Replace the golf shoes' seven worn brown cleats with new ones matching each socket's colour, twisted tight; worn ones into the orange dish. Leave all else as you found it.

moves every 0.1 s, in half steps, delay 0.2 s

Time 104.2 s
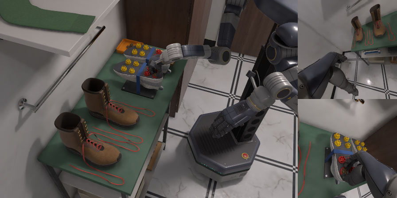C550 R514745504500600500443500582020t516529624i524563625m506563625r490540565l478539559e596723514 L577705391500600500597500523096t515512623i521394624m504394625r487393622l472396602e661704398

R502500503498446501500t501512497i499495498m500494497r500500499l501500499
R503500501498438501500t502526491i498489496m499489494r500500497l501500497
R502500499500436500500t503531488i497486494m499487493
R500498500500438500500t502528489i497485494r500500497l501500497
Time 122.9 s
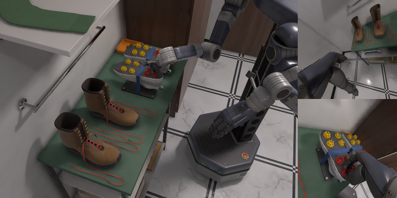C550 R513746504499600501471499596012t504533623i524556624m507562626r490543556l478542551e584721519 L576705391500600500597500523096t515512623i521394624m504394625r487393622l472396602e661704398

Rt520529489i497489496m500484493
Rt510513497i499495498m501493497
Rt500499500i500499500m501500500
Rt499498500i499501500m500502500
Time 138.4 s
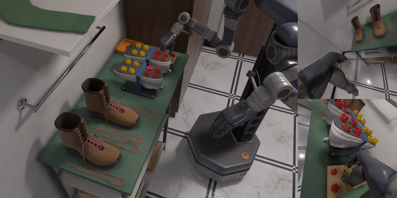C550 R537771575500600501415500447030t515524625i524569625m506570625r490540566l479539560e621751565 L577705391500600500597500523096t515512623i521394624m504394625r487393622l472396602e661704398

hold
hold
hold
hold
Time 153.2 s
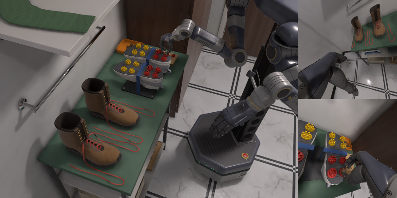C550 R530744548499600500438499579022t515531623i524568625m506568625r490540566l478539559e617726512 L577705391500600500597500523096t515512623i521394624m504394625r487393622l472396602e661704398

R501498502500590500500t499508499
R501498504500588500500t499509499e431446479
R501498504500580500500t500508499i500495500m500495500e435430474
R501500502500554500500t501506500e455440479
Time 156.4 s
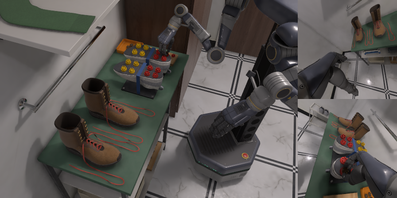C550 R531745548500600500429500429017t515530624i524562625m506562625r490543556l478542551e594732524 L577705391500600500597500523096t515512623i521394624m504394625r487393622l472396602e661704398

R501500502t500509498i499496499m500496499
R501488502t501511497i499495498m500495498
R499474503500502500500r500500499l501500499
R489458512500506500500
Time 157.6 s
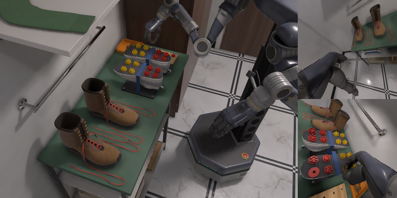C550 R510736564501600499409501460016t514531624i524562625m506562625r490543556l478542551e574721528 L577705391500600500597500523096t515512623i521394624m504394625r487393622l472396602e661704398

R412500573501548502500e456468532
R412500573501546502500e457468536
R412504573501546502500e458468542
R413516572502546503500e463474546
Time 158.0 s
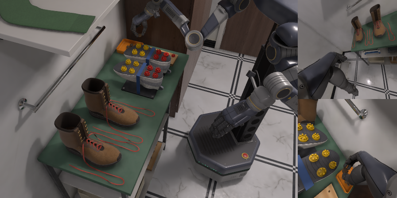C550 R490736580501600499400501493016t514531624i524562625m506562625r490543556l478542551e563714534 L577705391500600500597500523096t515512623i521394624m504394625r487393622l472396602e661704398

R422532566502542503500
R441564549501532502500t502511497i499494498
R463594532499520503500
R484610516499510503500
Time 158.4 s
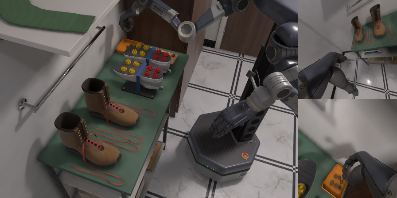C550 R471740595501600500403501526016t514531624i524562625m506562625r490543556l478542551e555707544 L577705391500600500597500523096t515512623i521394624m504394625r487393622l472396602e661704398

R498608504
R503590498e516528509
R503566498
R502534499t502510497i499495498
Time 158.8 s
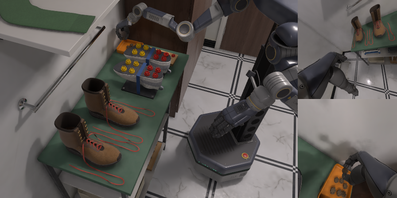C550 R466761599501600499406501535016t515531624i524562625m506562625r490543556l478542551e556714551 L577705391500600500597500523096t515512623i521394624m504394625r487393622l472396602e661704398

Rt502507498i499496499m500497499
hold
hold
Rt500508498
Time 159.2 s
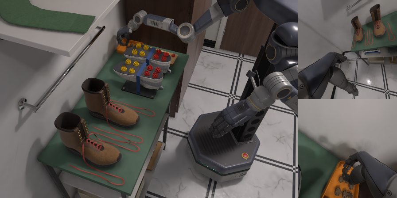C550 R466770599500600499406500535016t516530624i524562625m507562625r490543556l478542551e557716552 L577705391500600500597500523096t515512623i521394624m504394625r487393622l472396602e661704398

hold
R503514501
R503538501
R503552501
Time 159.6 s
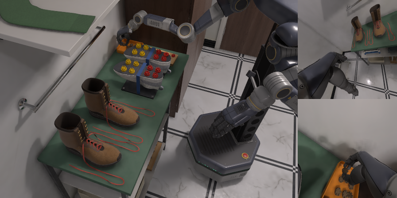C550 R466770599500600499406500535017t516530624i524562625m507562625r490543556l478542551e557716552 L577705391500600500597500523096t515512623i521394624m504394625r487393622l472396602e661704398

R501554502t501507499
R501540502t500503499i499498499m500498499
Rt500500499i500501500m500501500
R503500501t500499500i500502500m500502500
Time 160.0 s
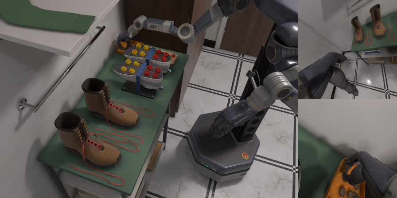C550 R466780598500600499406500535017t515530624i524562625m507562625r490543556l478542551e559719555 L577705391500600500597500523096t515512623i521394624m504394625r487393622l472396602e661704398

Rt500498500i500503500m500503500
Rt500497500i500503500m500503500
hold
Rt500499500i500502500m500502500r500499504l500499501
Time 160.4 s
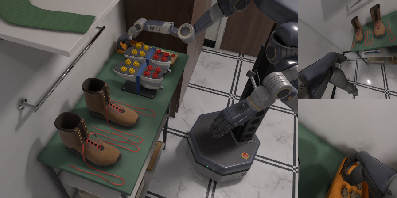C550 R466782598500600499406500535021t515528624i524564625m507564625r490543556l478542551e559719555 L577705391500600500597500523096t515512623i521394624m504394625r487393622l472396602e661704398

Rm500502500l501498505
R501482502t500498500i500503500m500503500r500497504l500498504
R503454501r500499505l501498504
R527442497500520500500r500499505l500499504e509498456
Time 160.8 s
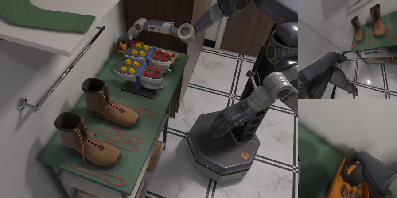C550 R466782598500600499406500535025t515526624i524567625m507567625r490542559l478541552e559719555 L577705391500600500597500523096t515512623i521394624m504394625r487393622l472396602e661704398

R564452488500548500500r500500504e534514425
R596472482500572500500l500500503
R611490479502586499500r500500501
R617500480501590497500r500500501
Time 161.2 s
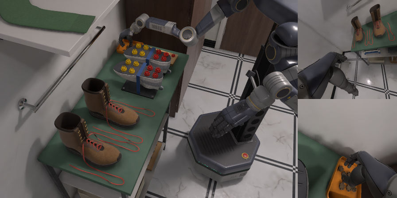C550 R472772597500600499413500550030t515525624i524569625m507569625r490540565l478539558e562720546 L577705391500600500597500523096t515512623i521394624m504394625r487393622l472396602e661704398

R618502482499592498500
R618502482499592498500e543508457
R618502482501592497500e532500462
R618502482501592497500e525494469
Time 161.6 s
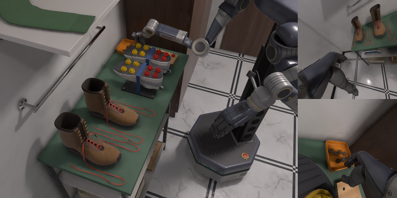C550 R496771592499600499461500592030t515525624i524569625m507569625r490540566l478539560e577727532 L577705391500600500597500523096t515512623i521394624m504394625r487393622l472396602e661704398

R617502480501592497500e519492475
R618502479501590497500e513490477
R617504480499590498500e509488477
R604502483499582498500e505486482
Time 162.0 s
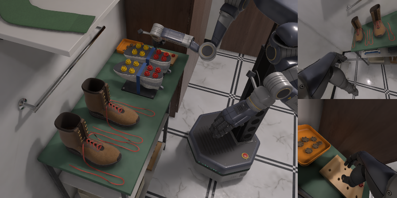C550 R518771589499600500520500598030t515525624i524569625m507569625r490540566l478539560e584726524 L577705391500600500597500523096t515512623i521394624m504394625r487393622l472396602e661704398

R585502487498566497500e499482484
R555502492498542497500e493480486
R525502498501520497500
R507500500
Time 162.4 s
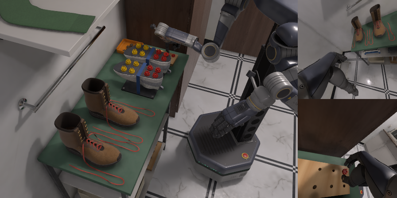C550 R543772584499600500576501564030t515525624i524569625m507569625r490540566l478539560e586724520 L577705391500600500597500523096t515512623i521394624m504394625r487393622l472396602e661704398

R501500502
hold
hold
R501518502
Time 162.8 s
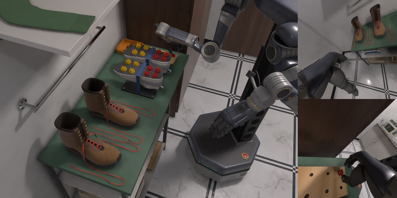C550 R546772584500600501582500557030t515525624i524569625m507569625r490540566l478539560e586722519 L577705391500600500597500523096t515512623i521394624m504394625r487393622l472396602e661704398

R502536503
R501540504
R499532503t500503501i500496500m500495500
R501518502t500504501i500495500
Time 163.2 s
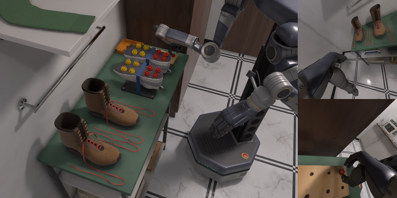C550 R546776584500600501582500558030t515525624i524569625m507569625r490540566l478539560e586723520 L577705391500600500597500523096t515512623i521394624m504394625r487393622l472396602e661704398

Rt500504500i500495500m500495500
Rt500506500i500495500m500495500
Rt500506500i500495500m500495500
Ri500495500m500494500
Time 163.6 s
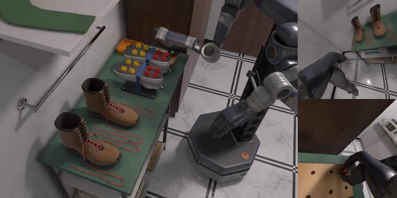C550 R546780584500600501582500558023t515527625i524565625m507565625r490540566l478539560e586725521 L577705391500600500597500523096t515512623i521394624m504394625r487393622l472396602e661704398

Rt500503499i500499500m500498499
Rt501510497i499497499m499496498r500500499l500500499
Rt501517495i499494498m499494497r500500497l501500497
Rt502521494i498492497m499491496
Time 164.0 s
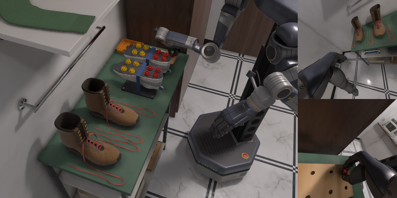C550 R546780584500600500582500558019t515528625i524561626m507562626r490540566l478539560e586725521 L577705391500600500597500523096t515512623i521394624m504394625r487393622l472396602e661704398

R502498503t502519494r500500497l501501497
R502488503t501519494i498491497r500500497l501501497
R502472503m500491496
R501446502r500500497l500500498e490476485
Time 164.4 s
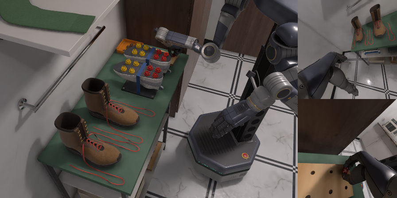C550 R546779584500600500582500557016t516531624i523561625m506561625r490540562l479539556e586725521 L577705391500600500597500523096t515512623i521394624m504394625r487393622l472396602e661704398

R500420500e477452472
R500400500t500518494r500501497l500500498e467426462
R503390501500498500500e468422463
R501388497500486500500e480420463
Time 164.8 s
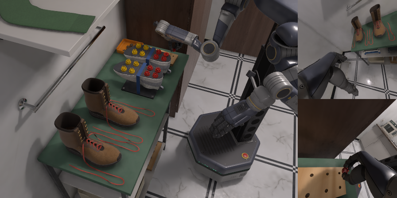C550 R546766584500600500582500558016t516531624i523561625m506561625r490540559l479540554e584719517 L577705391500600500597500523096t515512623i521394624m504394625r487393622l472396602e661704398

R497392492500472500500r500501498l500501499e502434463
R492416481500448500500e535466462
R488444472500426500500e563492461
R486472468502416499500r499501499l500501499
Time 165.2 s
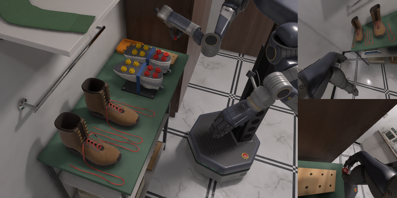C550 R545742582499600500572501569016t515531624i523561625m506561625r490541557l479540552e580703509 L577705391500600500597500523096t515512623i521394624m504394625r487393622l472396602e661704398

R486488468502416499500e582532479
R486498468500416500500
R486500468500416500500
R486500468500414500500
